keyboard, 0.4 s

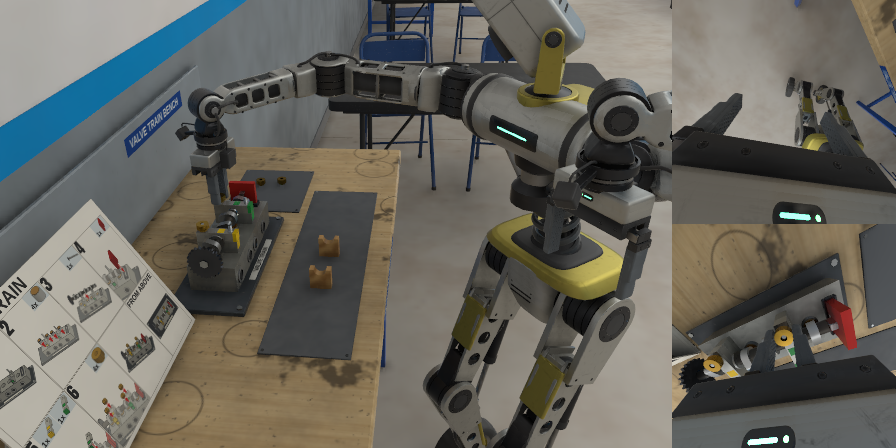R -280 615 1194, 0 100 0, 34 0 94, 24. L 308 453 653, 0 100 0, -46 0 89, 110. Base. Camera 745, -2 50 86, 100 4 0

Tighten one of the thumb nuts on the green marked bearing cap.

R> a1 e41 x10
